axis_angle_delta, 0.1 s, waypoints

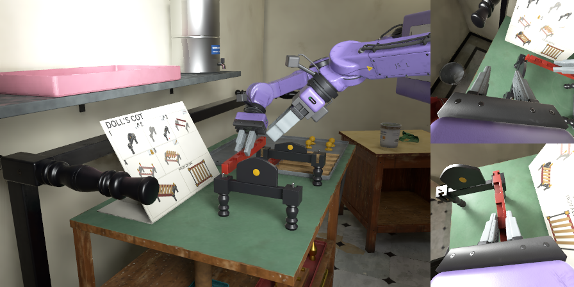R 617 7 911, 25 64 -72, 93 -36 0, 20. L 542 259 1026, 70 -10 -71, -14 -99 0, 50. Base. Camera 604 1081 1204, 9 -97 -25, -100 -9 -1

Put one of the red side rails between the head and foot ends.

right position: -0.1 -0.2 -0.3; rotation: -0.37 0.49 -0.79 0.7; gripper: 0.0
left position: 0.0 -0.1 0.0; rotation: -0.49 0.28 -0.83 0.4
base: 0.0 0.0 0.0
